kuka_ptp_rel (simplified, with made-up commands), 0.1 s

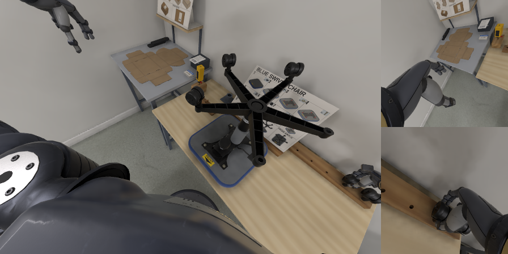R joints 52 67 -89 49 85 -18 24, 514 -675 68, 0 0 -100, 86 -51 0, 52, tips 15 11 124, 24 78 125, 7 79 125, -9 40 66, -21 39 60. L joints 88 90 -51 104 77 -96 34, 429 528 532, 0 0 -100, -91 -42 0, 78, tips 15 0 124, 24 -93 126, 6 -93 125, -10 -40 66, -21 -39 59. Torso joints 730. Base. Head 21 57. Camera 116 25 728, 51 20 -84, 36 -93 0

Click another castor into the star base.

R: PTP_REL {A1 0.01, A2 0.04, A3 -0.02, A4 0.07, A5 -0.08, A6 0.01, A7 0.09}
R: GRIP(49.4)
R: SET_index({index_x -1.0, index_y 3.8, index_z 0.0})
R: SET_middle({middle_x 0.0, middle_y -1.6, middle_z 0.0})
L: GRIP(78.0)
